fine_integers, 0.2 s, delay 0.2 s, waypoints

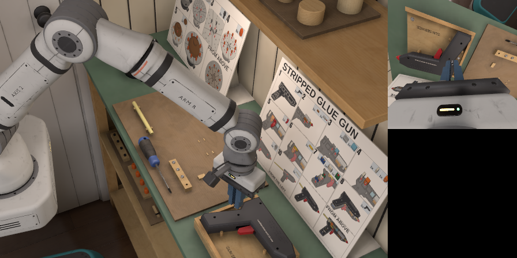R 580 -267 110, -1 0 -100, -54 84 0, 7. Base. Camera 290 -936 1035, 20 69 -69, 96 -27 0
57978,-26723,10972,8759,-30106,-37,722,0,0,0

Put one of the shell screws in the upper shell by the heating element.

62884,-36385,10877,8744,-30187,-64,0,32,1,0
